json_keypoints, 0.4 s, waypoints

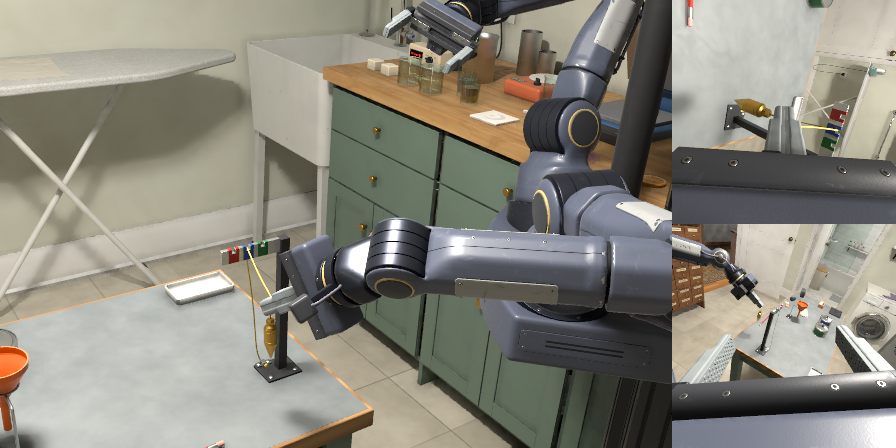R 326 -46 423, 38 90 -23, 89 -28 36, 110. L 447 423 179, 72 -37 -58, 50 -30 81, 0. Camera 227 1261 689, 15 -90 -41, -98 -19 5
{"right": {"points": [281.0, -154.2, 450.3, 268.8, -28.0, 399.8, 384.2, -64.9, 446.8]}, "left": {"points": [360.0, 467.3, 248.7, 451.8, 420.1, 186.8, 441.7, 426.0, 170.5]}}

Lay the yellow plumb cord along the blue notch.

{"right": {"points": [281.3, -154.2, 450.0, 269.0, -28.0, 399.7, 384.4, -65.0, 446.7]}, "left": {"points": [390.5, 429.7, 206.8, 482.2, 382.8, 144.4, 472.1, 388.8, 128.3]}}
